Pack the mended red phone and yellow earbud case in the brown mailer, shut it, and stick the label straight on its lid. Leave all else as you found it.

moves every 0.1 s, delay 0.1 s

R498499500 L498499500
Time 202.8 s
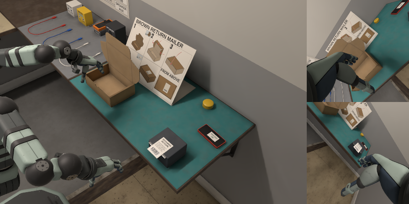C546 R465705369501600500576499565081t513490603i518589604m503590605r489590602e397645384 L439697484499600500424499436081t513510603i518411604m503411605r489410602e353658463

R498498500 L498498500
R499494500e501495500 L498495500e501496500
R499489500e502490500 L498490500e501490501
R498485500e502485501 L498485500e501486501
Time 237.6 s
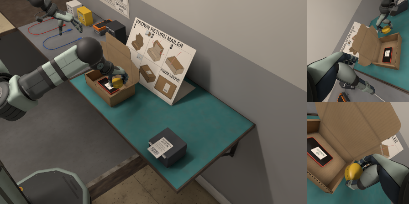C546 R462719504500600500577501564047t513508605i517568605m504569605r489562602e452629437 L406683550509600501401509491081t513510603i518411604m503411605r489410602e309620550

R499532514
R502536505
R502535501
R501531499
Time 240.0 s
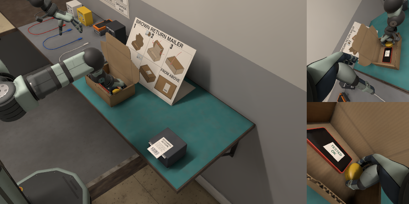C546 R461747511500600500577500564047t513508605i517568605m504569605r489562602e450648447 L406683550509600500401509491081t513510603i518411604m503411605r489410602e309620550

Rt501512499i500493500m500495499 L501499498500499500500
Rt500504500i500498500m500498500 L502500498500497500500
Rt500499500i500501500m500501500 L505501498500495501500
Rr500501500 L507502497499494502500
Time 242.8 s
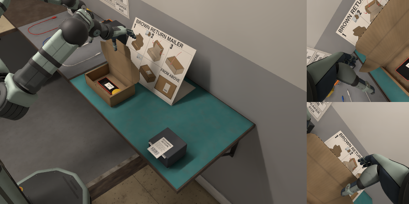C546 R474684529526594521572467561081t513490603i518589604m503590606r489590602e443617441 L437700558489599491424486436081t513510603i518411604m503411605r489410602e360620539

R508532508 L498518497
R506528504 L499516498
R504521502 L499511499
R501513501 L499506499
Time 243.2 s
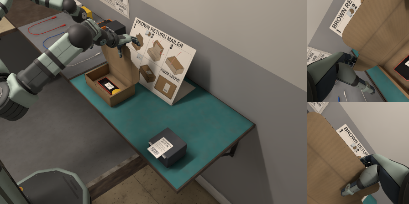C546 R477696532526594522572466561081t513490603i518589604m503590606r489590602e444625446 L437707558489599491424486436081t513510603i518411604m503411605r489410602e361623540

hold
R499500498
L499499498
hold
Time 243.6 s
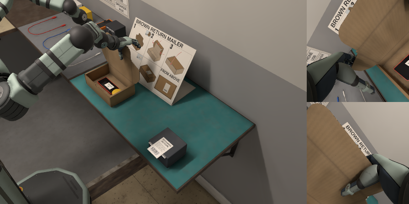C546 R477697532526594522572466561081t513490603i518589604m503590606r489590602e444626446 L436708558490599491424486436081t513510603i518411604m503411605r489410602e361624540

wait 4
L499499498
hold
hold
L500499499
hold
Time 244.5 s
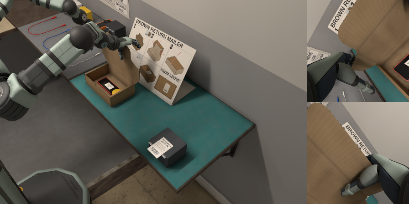C546 R477697532526594522572466561081t513490603i518589604m503590606r489590602e444626446 L437708558490599491424486436081t513510603i518411604m503411605r489410602e361624540

hold
hold
R499501499
R499504499
R499506499
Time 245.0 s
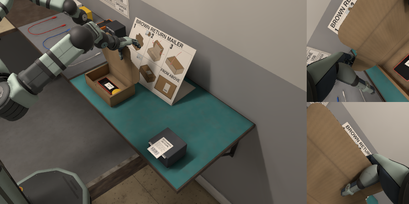C546 R477698532526594522572466561081t513490603i518589604m503590606r489590602e444626446 L437708558490599491424486436081t513510603i518411604m503411605r489410602e361624540

R499506499
R499505499
R499506498
R499507498
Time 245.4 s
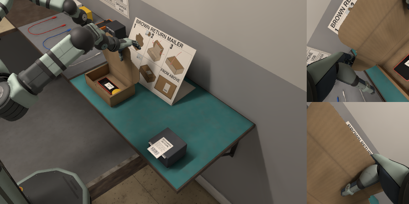C546 R477699532526594522572466560081t513490603i518589604m503590606r489590602e445627447 L437708558490599491424486436081t513510603i518411604m503411605r489410602e361624540

R500507499
hold
hold
hold
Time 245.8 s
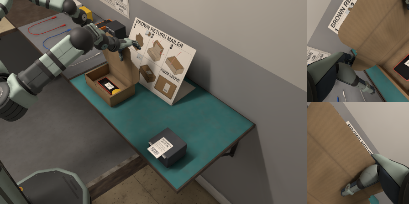C546 R477700532526594522572466560081t513490603i518589604m503590606r489590602e445627447 L437708558490599491424486436081t513510603i518411604m503411605r489410602e361624540

L498499498
L496499496
L493500495e495501504
L491500494
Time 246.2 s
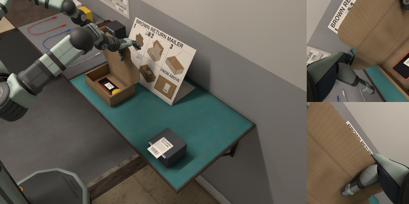C546 R477700532526594522572466560081t513490603i518589604m503590606r489590602e445627447 L435708556490599491424487436081t513510603i518411604m503411605r489410602e360623541

L489500494500501500500
L488500493501502499500
L487502492502503497500
L486503491504505495500
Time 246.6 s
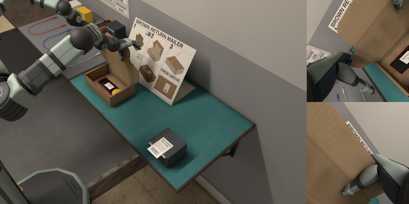C546 R477700532526594522572466560081t513489603i518589604m503590606r489590602e445627447 L430708554492599493422489438081t513510603i518408603m503411605r489410602e355622543

L485504489506508493500i500503501
L485505486506511491500i500505502
L489506485506513490500
L494506485505514491500i500505502
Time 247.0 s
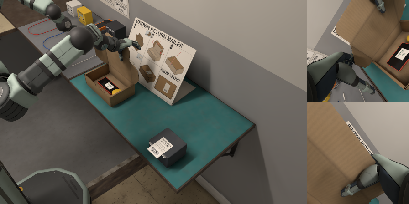C546 R477700532526594522572466560081t513489603i518589604m503590606r489590602e445627447 L425710549505600502413505450081t513510603i517409603m503411605r489410602e346622548

L499506486505514491500i501505502
Rt500502500 L503506488505514490500
L507506490505511489500e489521512
Rt500501500 L510506490505508487500
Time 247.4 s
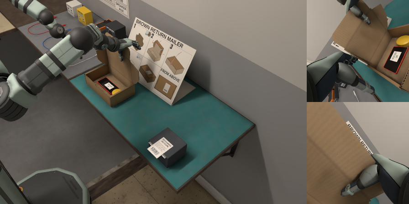C546 R477700532526594522572466560081t513491603i518589604m503590606r489590602e445627447 L426712544521597507408522469081t513510603i516414605m503411605r489410602e339628553

Rt500499500 L513506490505504487500i502500500
L515505491504501487500i503498499
L516505493503497490500i503497499
L515504496503494492500i503494498
